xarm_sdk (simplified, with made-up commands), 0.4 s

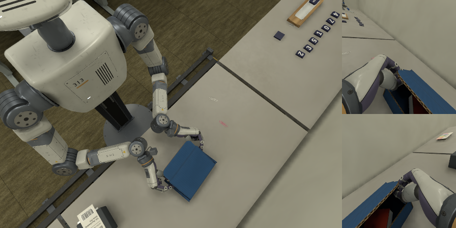R 540 -67 93, 74 37 -56, 50 -86 9, 0, tips 15 38 125, 23 55 125, 6 51 125, -10 43 56, -22 42 51. L 527 139 94, 81 -21 -55, -30 -95 -8, 0, tips 16 -35 124, 22 -51 124, 6 -48 125, -10 -43 56, -22 -42 51. Base. Camera 550 -53 1013, -24 23 -94, 72 70 -2
right.set_servo_cartesian([540.3, -66.6, 92.5, 170.6, -55.5, 37.7])
right.set_gripper_position(0)
right.move_thumb(15.2, 37.8, 124.6)
right.move_index(23.1, 54.7, 125.2)
right.move_middle(6.0, 50.9, 125.4)
right.move_ring(-10.4, 43.2, 55.6)
right.move_little(-22.1, 42.0, 51.0)
left.set_servo_cartesian([526.9, 138.6, 93.8, -171.5, -56.1, -24.6])
left.set_gripper_position(0)
left.move_thumb(15.6, -34.9, 124.1)
left.move_index(22.5, -51.3, 124.0)
left.move_middle(5.9, -48.2, 124.5)
left.move_ring(-10.1, -42.7, 56.0)
left.move_little(-21.8, -41.6, 50.9)
base.move(0.0, 0.0, 0.0)

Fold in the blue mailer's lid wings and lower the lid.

right.set_servo_cartesian([540.4, -65.5, 91.5, 171.4, -55.5, 34.8])
right.set_gripper_position(51)
right.move_thumb(15.2, 34.4, 124.9)
right.move_index(23.1, 58.3, 125.5)
right.move_middle(6.0, 54.7, 125.6)
right.move_ring(-10.2, 42.8, 55.8)
right.move_little(-21.6, 41.7, 51.1)
left.set_servo_cartesian([527.3, 138.0, 91.6, -171.7, -55.8, -24.9])
left.move_thumb(14.9, -42.9, 121.8)
left.move_index(21.0, -43.7, 120.7)
left.move_middle(5.6, -45.2, 122.9)
left.move_ring(-10.2, -43.0, 56.0)
left.move_little(-21.4, -41.6, 50.7)
base.move(0.0, 0.2, 0.0)
